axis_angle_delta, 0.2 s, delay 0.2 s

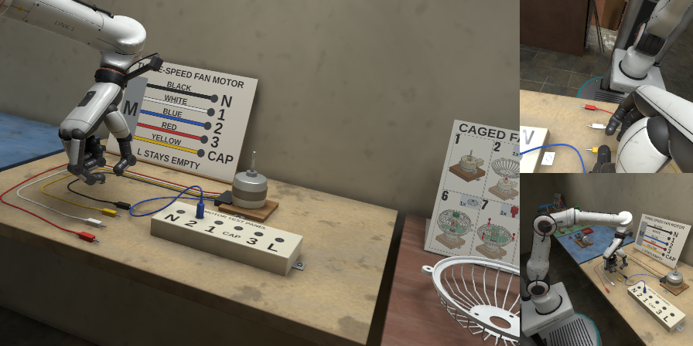R 503 -157 79, 12 -31 -94, -94 26 -20, 9, tips 25 45 154, 25 88 156, 9 62 105, -14 57 94, -30 56 84. Base. Camera -211 -757 444, 88 35 -33, 40 -91 13

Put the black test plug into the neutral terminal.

position: 1.3 2.9 -2.5; rotation: -0.55 0.48 0.68 16.9; thumb: -0.1 0.0 0.1; index: 0.0 0.0 0.0; middle: 0.0 0.0 0.0; ring: 0.0 0.0 0.0; little: 0.0 0.0 -0.1
